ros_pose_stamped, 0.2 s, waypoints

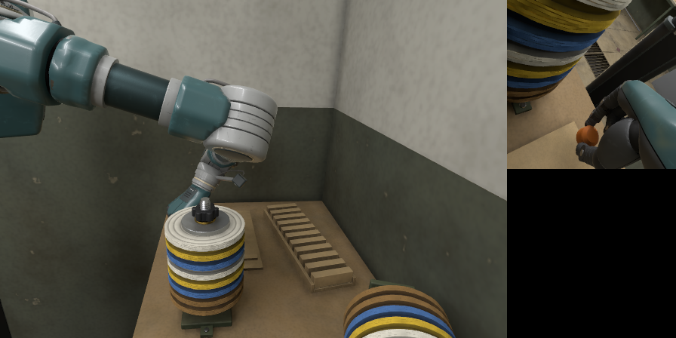R 350 -65 73, 0 -1 -100, -97 -23 1, 12, tips 15 26 124, 16 61 125, 7 44 66, -10 41 58, -21 40 53. Base. Camera 135 -718 527, 48 80 -36, 86 -50 4
pose: {position: {x: 0.3499, y: -0.0653, z: 0.0731}, orientation: {x: 0.785, y: -0.619, z: 0.000, w: 0.004}}
gripper: {position: 0.0116}
thumb: {thumb_x: 0.0147, thumb_y: 0.0260, thumb_z: 0.1242}
index: {index_x: 0.0159, index_y: 0.0612, index_z: 0.1254}
middle: {middle_x: 0.0067, middle_y: 0.0439, middle_z: 0.0660}
ring: {ring_x: -0.0097, ring_y: 0.0409, ring_z: 0.0582}
little: {little_x: -0.0213, little_y: 0.0404, little_z: 0.0528}
base: {forward: 0.0000, left: 0.0000, turn_left: 0.000}

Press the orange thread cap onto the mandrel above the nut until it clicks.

pose: {position: {x: 0.3555, y: -0.0720, z: 0.1328}, orientation: {x: 0.743, y: -0.669, z: -0.009, w: 0.010}}
gripper: {position: 0.0000}
thumb: {thumb_x: 0.0161, thumb_y: 0.0395, thumb_z: 0.1204}
index: {index_x: 0.0178, index_y: 0.0475, index_z: 0.1210}
middle: {middle_x: 0.0066, middle_y: 0.0438, middle_z: 0.0640}
ring: {ring_x: -0.0098, ring_y: 0.0412, ring_z: 0.0577}
little: {little_x: -0.0214, little_y: 0.0415, little_z: 0.0515}
base: {forward: 0.0000, left: 0.0000, turn_left: 0.001}
